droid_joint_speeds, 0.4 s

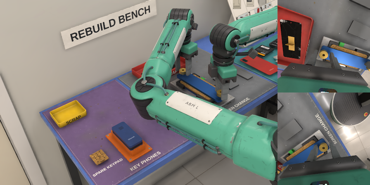R joints 90 18 -85 107 -89 95 -156, 486 14 57, 1 0 -100, -91 42 0, 41. L joints 84 11 -74 70 80 -101 155, 683 15 58, -1 -1 -100, -99 -14 1, 42. Torso joints 479. Base. Camera -119 690 719, 70 -41 -58, -56 -82 -11

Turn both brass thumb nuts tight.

[0.04, 0.00, -0.03, -0.01, 0.03, -0.02, 1.60, 0.99, 0.04, 0.01, -0.07, 0.01, 0.05, 0.05, -1.57, 0.98, -0.002, 0.000, 0.000, 0.000]
